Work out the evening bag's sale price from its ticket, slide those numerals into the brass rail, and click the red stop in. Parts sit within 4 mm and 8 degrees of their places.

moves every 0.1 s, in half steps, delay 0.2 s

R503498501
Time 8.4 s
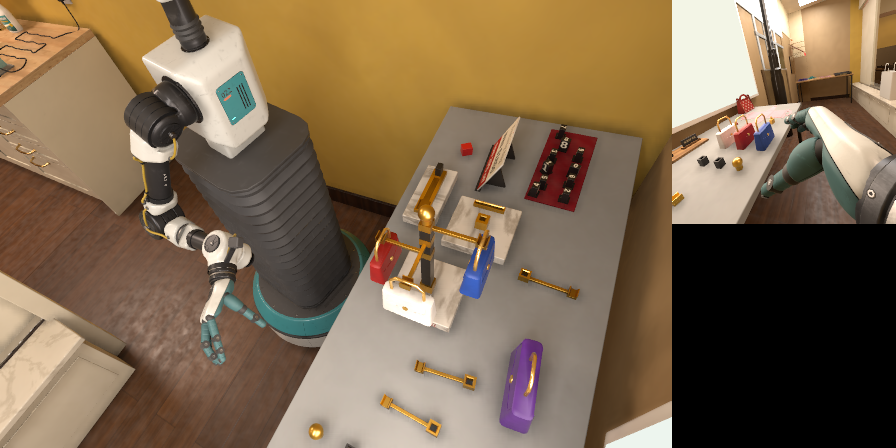C552 R410696325554553434447461425096t515488623i521606624m504606625r487607622l472604602e335700420

hold
Ri501500500r500489501l500498501
Ri502500500m501500500r500458494l502476507
Rm502500500r502436467l506446496
Rm502500500r503448447l507438468
Ri501500500r502475456l504461454
Rl502488462
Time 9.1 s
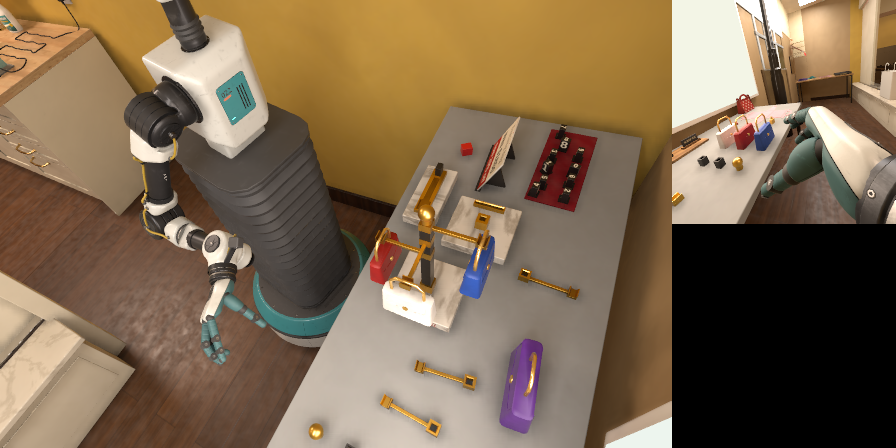C552 R410696325554553434447461425096t515488623i523605624m505606625r488551604l476564606e335700420

hold
Rr500501495l501501494
R501492502r500500498l500500498
R501480502r500500498e496482497
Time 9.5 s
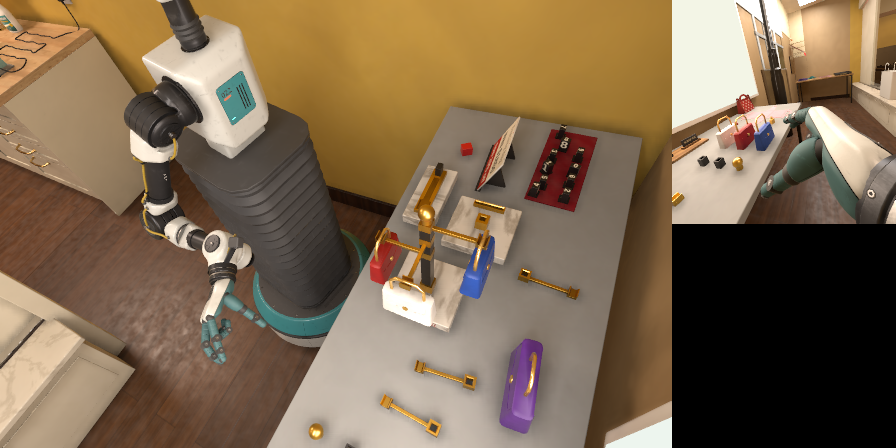C552 R410696325554553434447461425096t515488623i524605624m506606625r490539571l479539561e335700420

R503464501r500500498e497468499
R503450501r500500498e500454500
R501444502r500501499e499452498
R501444502r500501499e498452496
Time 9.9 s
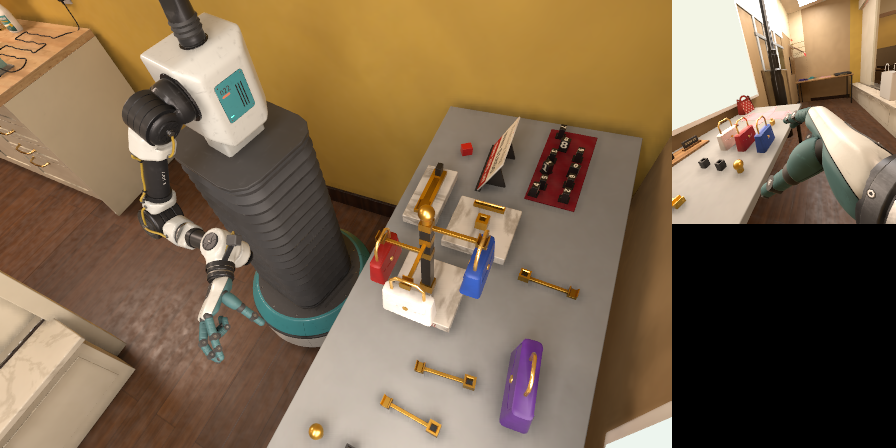C552 R410691325554552434447461425096t515488623i524605624m506606625r490539567l478539560e336696420

R503450501e499454498
R503456501e500454500
R503454501e498454501
R503454501e497454499
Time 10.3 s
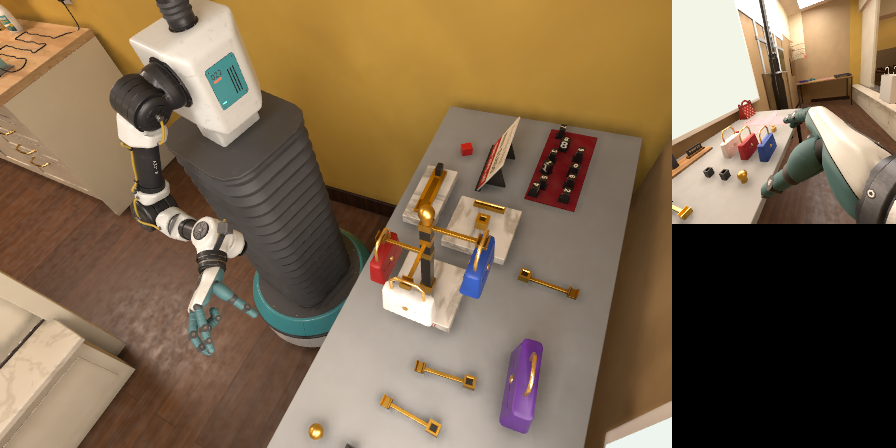C552 R410681325554553434447461425096t515488623i524605624m506606625r490540566l478539560e336687420

R503458501e497454499
R503458501e497454499
R503456501e497454499
R503462501e496454502
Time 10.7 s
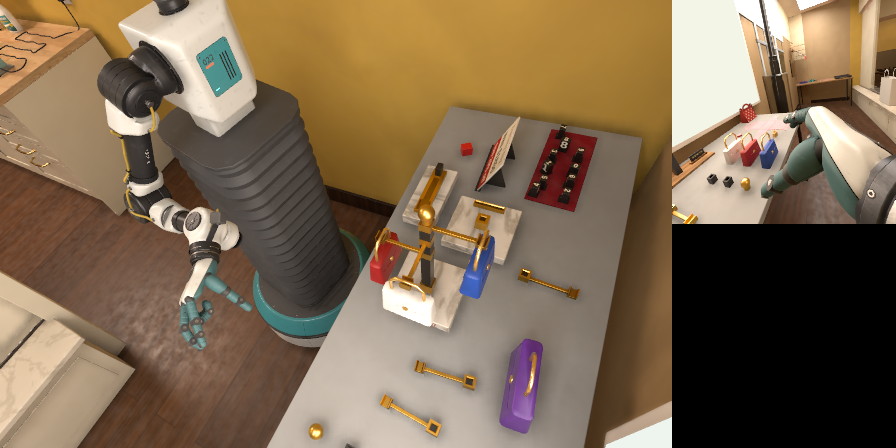C552 R410672325554553434447461425096t515488623i524605624m506606625r490540566l478539560e336678421

R503474501e496460502
hold
hold
hold
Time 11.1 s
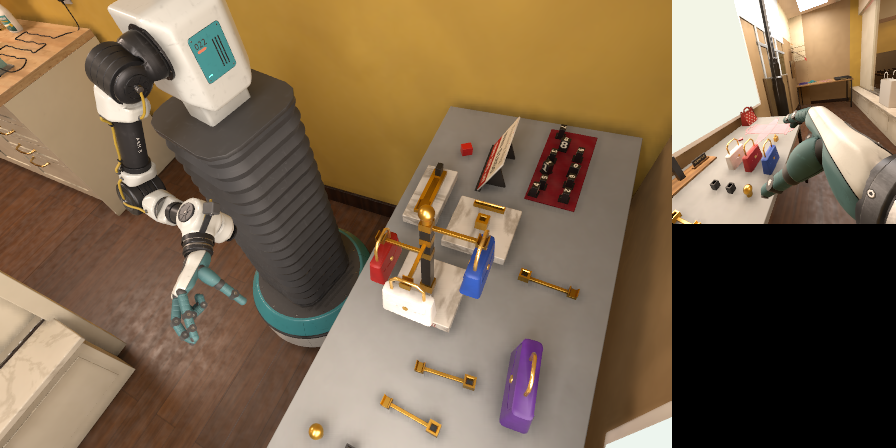C552 R410665325554553434447461425096t515488623i524605624m506606625r490540566l478539560e337671422

hold
hold
hold
E490502
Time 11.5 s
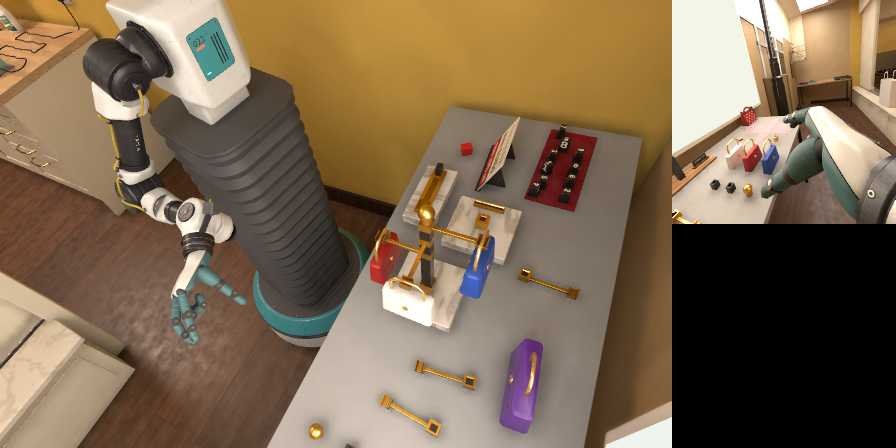C552 R410666325554553434447461425096t515488623i524605624m506606625r490540566l478539560e336671421

E467505
E434510
E401515
E375519
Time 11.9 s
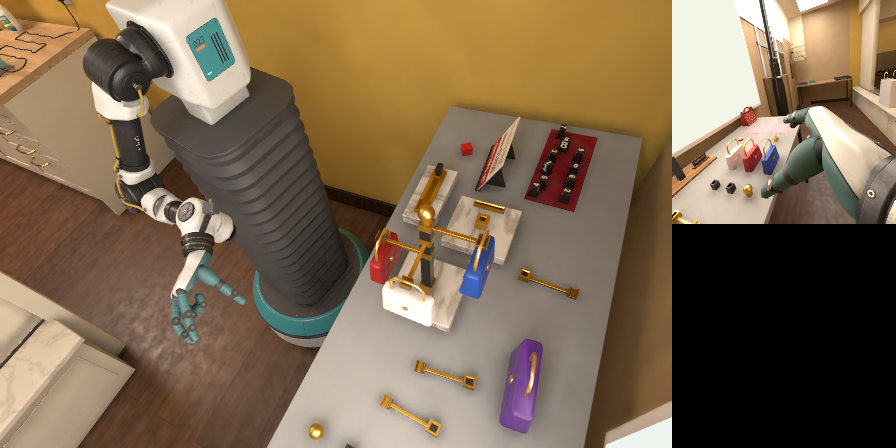C552 R410666325554553434447461425096t515488623i524605624m506606625r490540566l478539560e336671421

E359522
E355522
E363521
E383518
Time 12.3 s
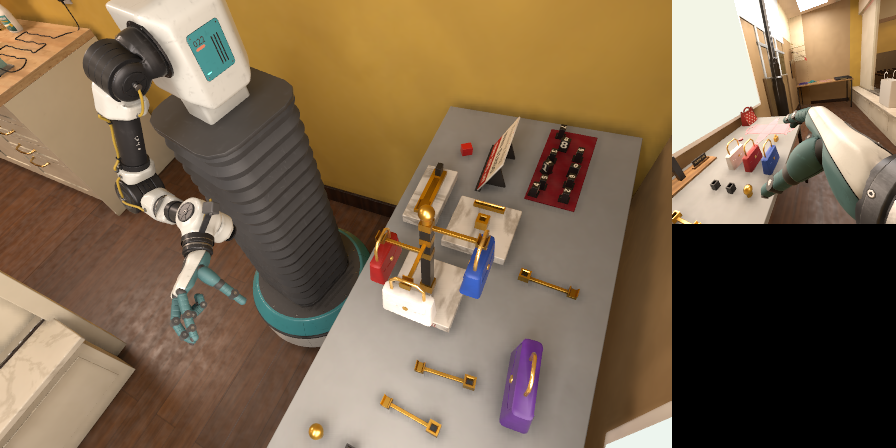C552 R410666325554553434447461425096t515488623i524605624m506606625r490540566l478539560e336671421

E413514
E449508
hold
hold
